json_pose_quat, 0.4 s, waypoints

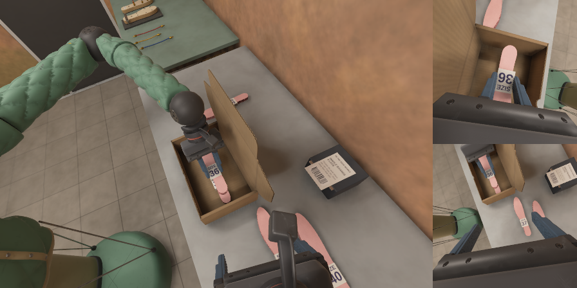R 754 -77 284, -2 47 -88, 100 3 0, 110. L 699 173 96, 11 -49 -87, -98 -22 0, 32. Base. Camera 731 -95 658, -1 54 -84, 97 -20 -13
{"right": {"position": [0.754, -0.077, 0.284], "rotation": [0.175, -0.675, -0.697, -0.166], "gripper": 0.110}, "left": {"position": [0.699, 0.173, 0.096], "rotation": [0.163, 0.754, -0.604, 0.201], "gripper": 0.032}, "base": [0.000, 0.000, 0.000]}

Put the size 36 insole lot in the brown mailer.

{"left": {"position": [0.699, 0.174, 0.046], "gripper": 0.022}}
